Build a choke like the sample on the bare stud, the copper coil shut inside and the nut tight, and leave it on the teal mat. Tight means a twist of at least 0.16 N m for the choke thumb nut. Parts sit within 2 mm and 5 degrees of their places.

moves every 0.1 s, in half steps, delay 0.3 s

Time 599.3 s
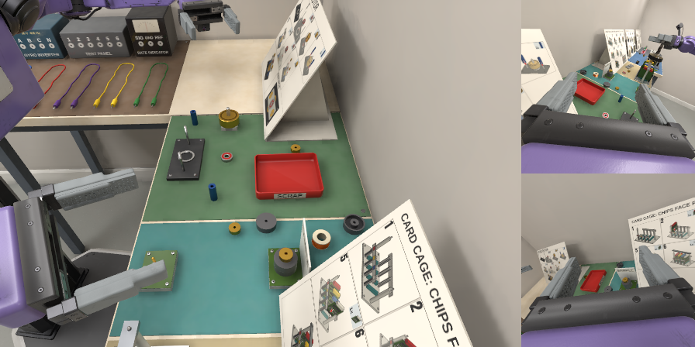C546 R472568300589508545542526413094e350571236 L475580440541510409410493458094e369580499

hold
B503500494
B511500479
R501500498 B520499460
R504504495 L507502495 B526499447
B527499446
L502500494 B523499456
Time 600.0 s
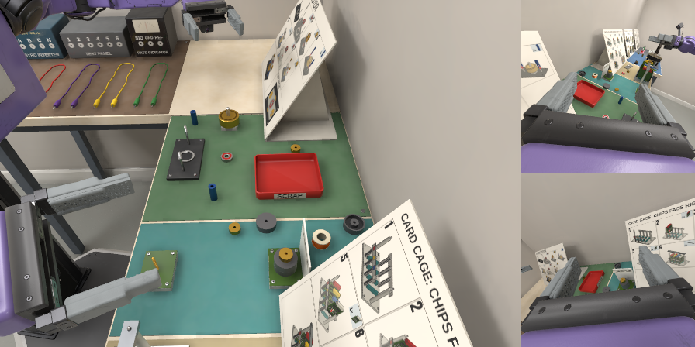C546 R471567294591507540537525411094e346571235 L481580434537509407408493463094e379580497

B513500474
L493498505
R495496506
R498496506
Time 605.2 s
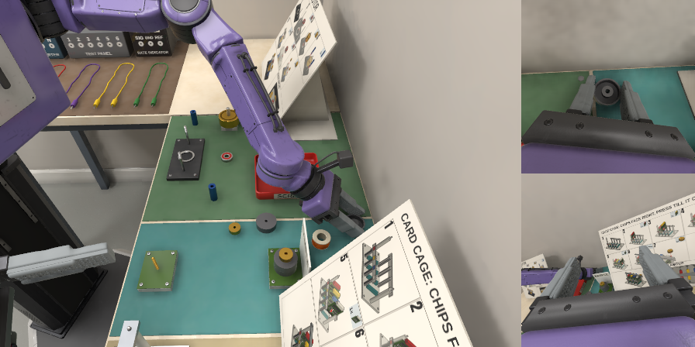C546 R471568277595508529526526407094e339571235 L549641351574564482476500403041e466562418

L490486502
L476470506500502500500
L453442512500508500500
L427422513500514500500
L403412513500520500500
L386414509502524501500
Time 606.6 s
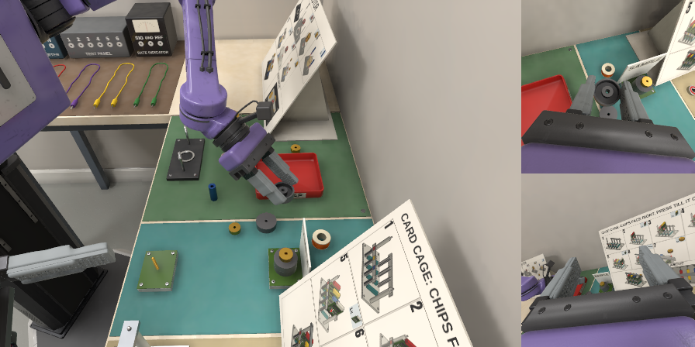C546 R471568277595508529526526407094e339571235 L506618352565564460447500415041e460539445

L354512463502536501500
L357520457500534500500
L360526447500532500500
L367530436500530500500
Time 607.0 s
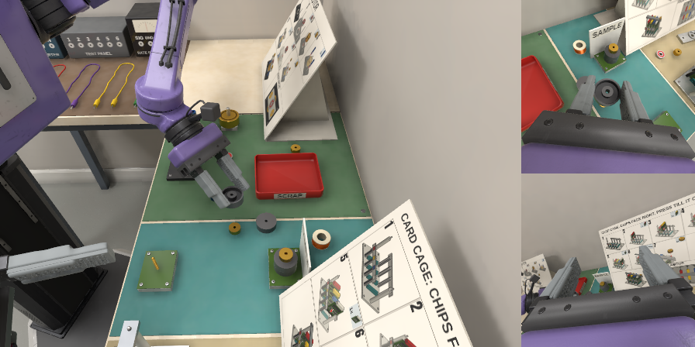C546 R471568277595508529526526407094e339571235 L482618347556564448431500427041e459538447

L384534420499528502500
L405534408499526502500
L438528413499520502500
L466518430500514500500
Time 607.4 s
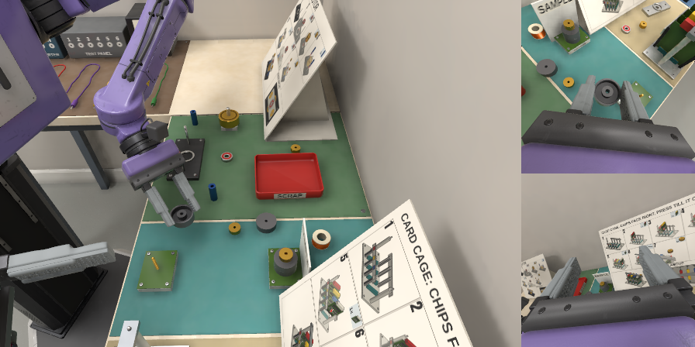C546 R471568277595508529526526407094e339571235 L461622337546564439420501440041e463541435

L489510458
hold
hold
L500500500
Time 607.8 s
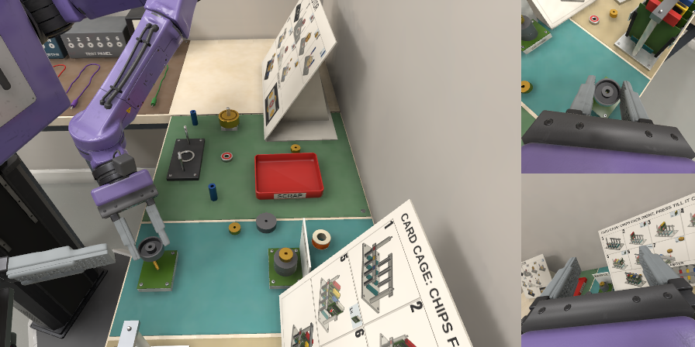C546 R471568277595508529526526407094e339571235 L453626324540564435415500448041e465545422

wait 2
L502500501
L502502504
L502506507
L500510506
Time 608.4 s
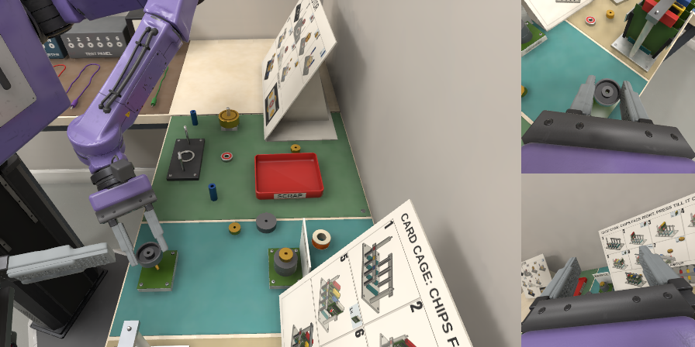C546 R471568277595508529526526407094e339571235 L453626324540564435415500448041e465545421

L500512503
L500510500
L500508500
L500506500
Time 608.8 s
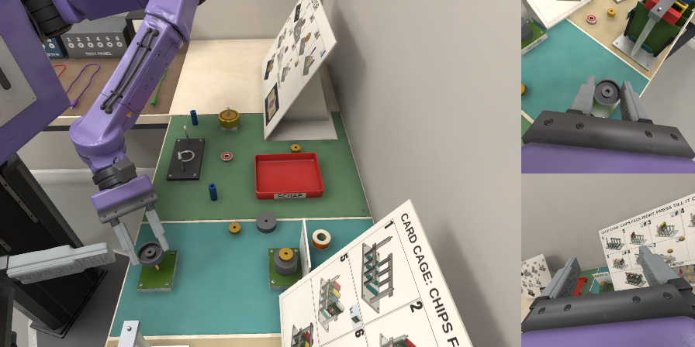C546 R471568277595508529526526407094e339571235 L453628324540565435415500448041e465546422

L500508500
L500510500
L500514500
L500514500
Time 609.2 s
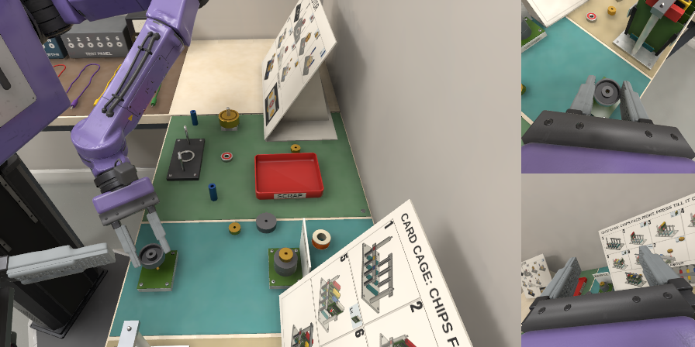C546 R471568277595508529526526407094e339571235 L453629324540564435415500448041e465547421

L500514500
L500514500
L499516502
L499516502
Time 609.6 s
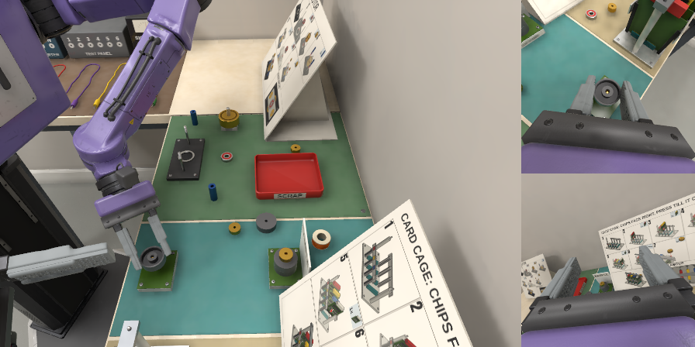C546 R471568277595508529526526407094e339571235 L453631324540564435415500448041e466549421

L499516502
L500514500
L500514500
L500514500
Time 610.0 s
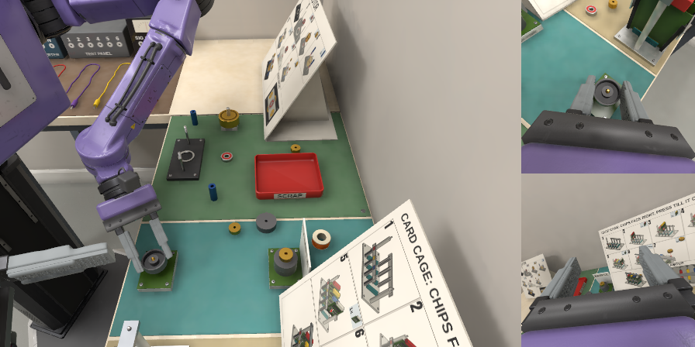C546 R471568277595508529526526407094e339571235 L453634324540565435415500448041e466551420

L500514500
L500514500
L500512500
hold
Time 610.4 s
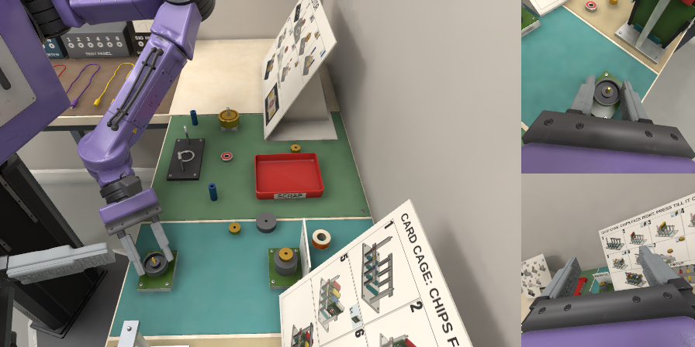C546 R471568277595508529526526407094e339571235 L453636324540565435415500448041e466553420

hold
hold
L499500502500500500514
L500500500500500500509
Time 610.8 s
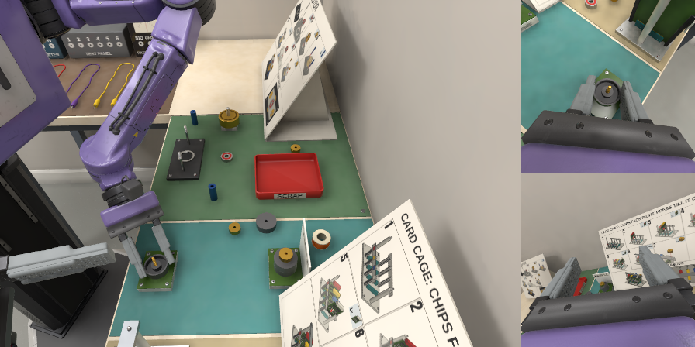C546 R471568277595508529526526407094e339571235 L453638324540564435415500448041e466554419

hold
hold
hold
hold
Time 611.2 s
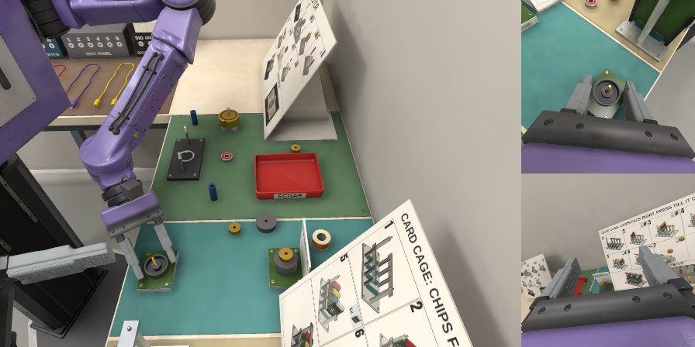C546 R471568277595508529526526407094e339571235 L453638324540564435415500448050e466554419

L499486502
L499466502e499466507
L500434500500504500500
L504414501502508501494
L522422509503510500500
L548444521504512501500
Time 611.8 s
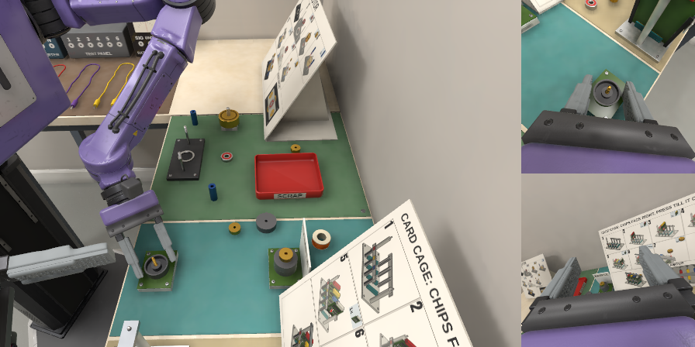C546 R471568277595508529526526407094e339571235 L453635324540564435414500448050e466551420

L580470533504514501500
L605486544504518501500
L621496550504520501500
L625500551506522502500
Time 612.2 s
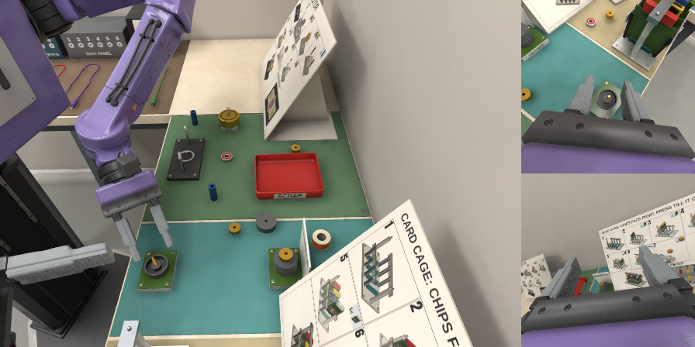C546 R470568277595508529526526407094e339571235 L457624326536566434412501453044e464541429

L628504551506522502500
L628504551506522502500
L629506550506524502500
L629504550506524502500
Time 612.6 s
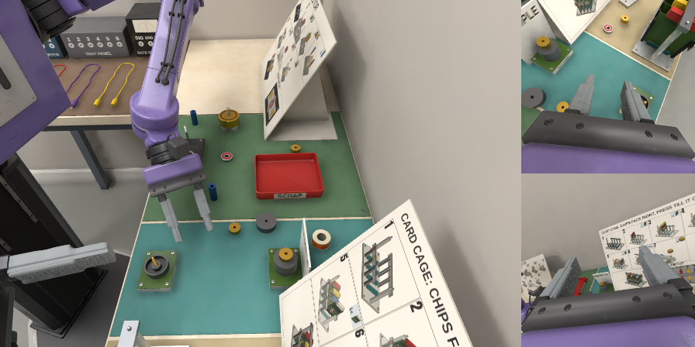C546 R471568277595508529526526407094e339571235 L476623334528568432407501463044e460535440

L629506547506524502500e500478439
L629508544507524501500
L630514540507522501500
L628518536507522501500
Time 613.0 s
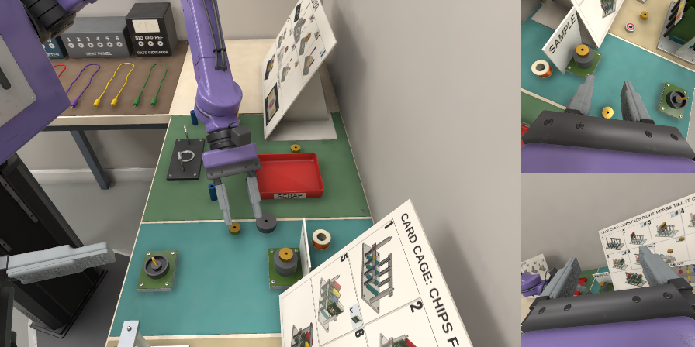C546 R471568277595508529526526407094e339571235 L497624342517570431403501476044e458527432

L615520521504518501500
L595520504504516501500
L562522475503512500500
L534524450503510500500
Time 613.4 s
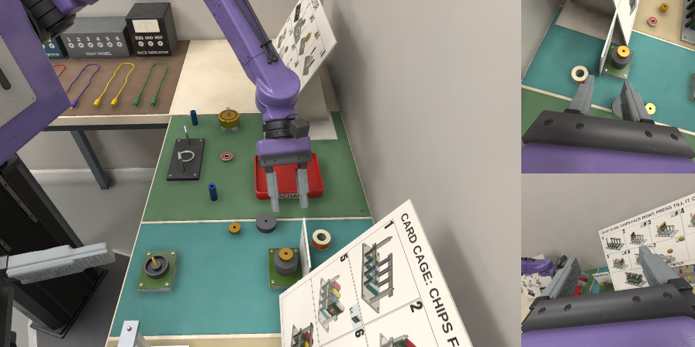C546 R471568277595508529526526407094e339571235 L518626349508573432401500489044e462534424

L512522438
L503518445501504498500
L500512463
hold
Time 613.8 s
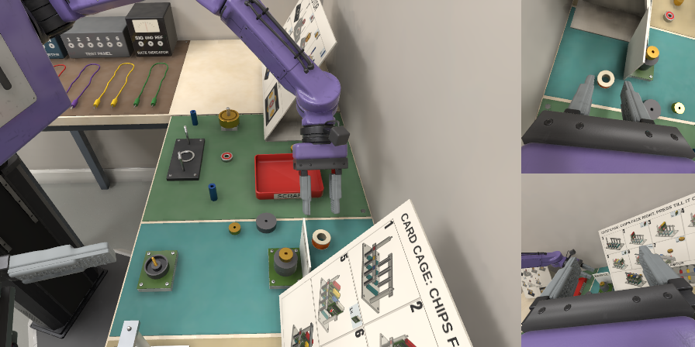C546 R471568277595508529526526407094e339571235 L529630345502574433400499496044e465545414

hold
L500500500500500500500
hold
hold
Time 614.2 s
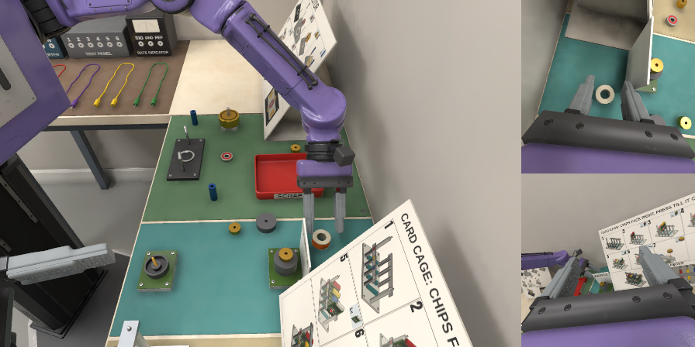C546 R471568277595508529526526407094e339571235 L529632339502574433400500498044e465548410

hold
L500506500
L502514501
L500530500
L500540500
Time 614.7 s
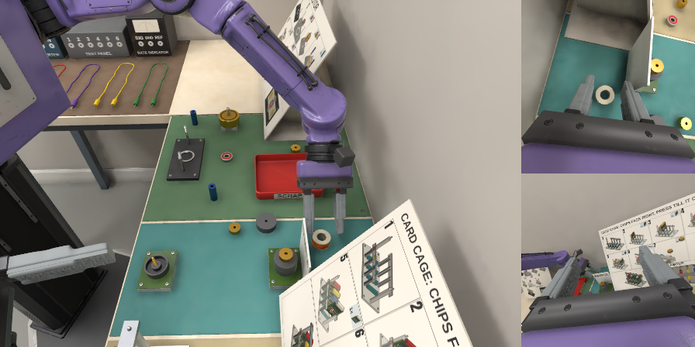C546 R471568277595508529526526407094e339571235 L529632339501575433400500498044e465548410

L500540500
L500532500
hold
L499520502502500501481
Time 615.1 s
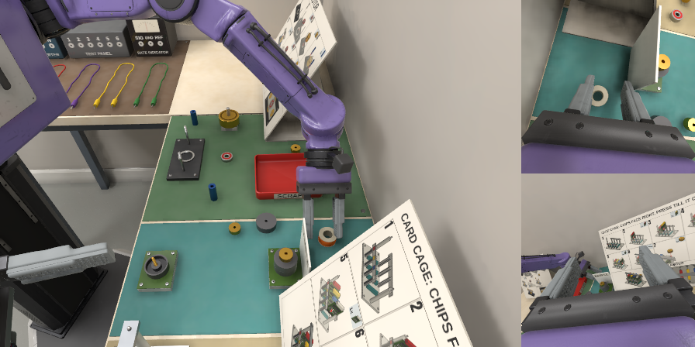C546 R471568277595508529526526407094e339571235 L529637339501574433400500498044e465553410

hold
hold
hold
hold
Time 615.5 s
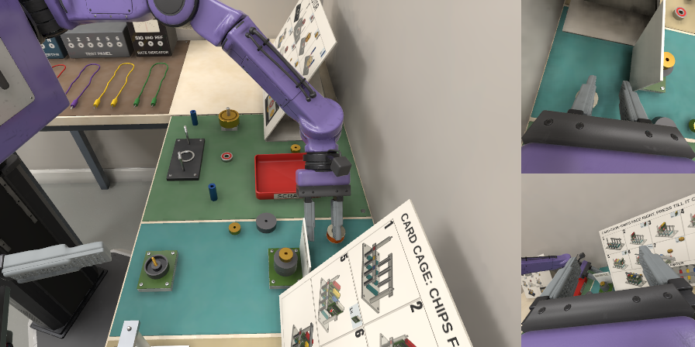C546 R470568277595508529526526407094e339571235 L530637339503574433400502498025e465553410

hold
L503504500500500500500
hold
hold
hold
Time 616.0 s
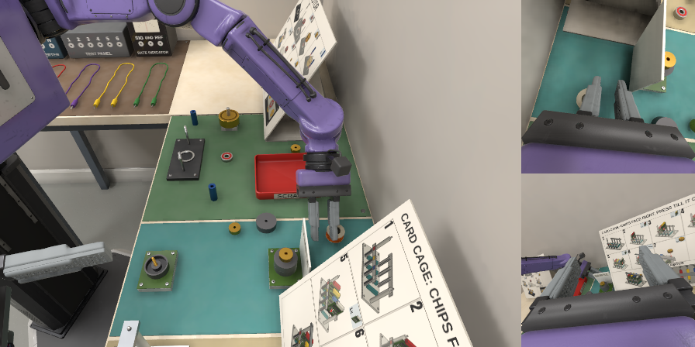C546 R470568277595508529526526407094e339571235 L530637339503574433400502497025e465553410

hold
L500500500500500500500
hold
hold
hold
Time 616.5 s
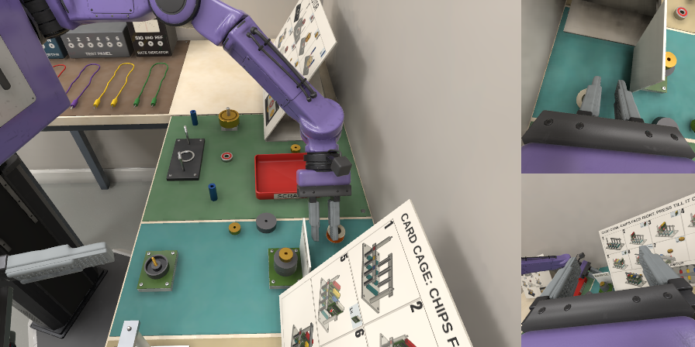C546 R470568277595508529526526407094e339571235 L530637339503574432400502497025e465553410

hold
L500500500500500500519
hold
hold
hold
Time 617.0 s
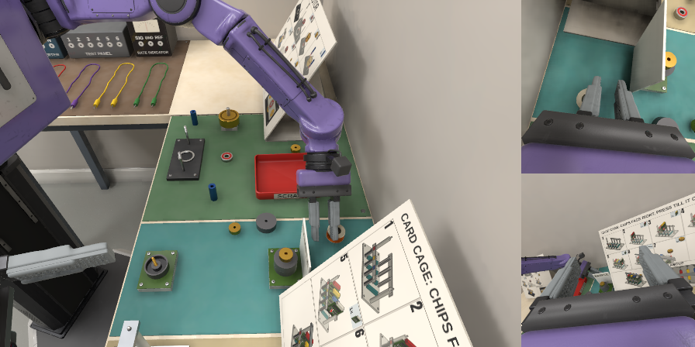C546 R471568277595508529526526407094e339571235 L530637339503574432400502498033e465553410

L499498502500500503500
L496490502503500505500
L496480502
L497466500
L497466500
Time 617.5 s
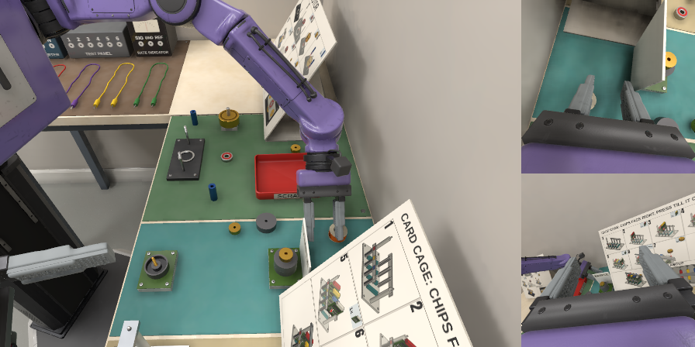C546 R471568277595508529526526407094e339571235 L530637339503574432400502497044e465553410

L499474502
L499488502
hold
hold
